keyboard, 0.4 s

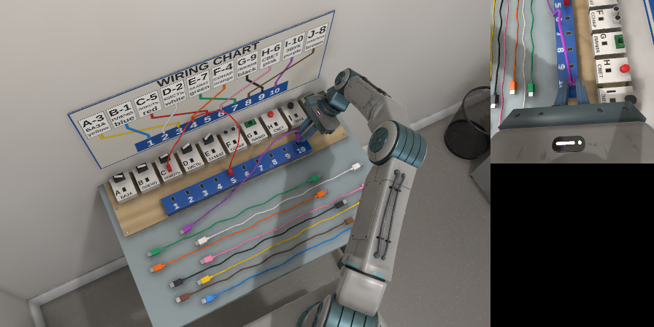R 181 1280 710, -52 82 -25, -44 0 90, 14. Base. Camera 1358, 1 90 43, 100 -1 0

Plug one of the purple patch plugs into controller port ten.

> f11 x14
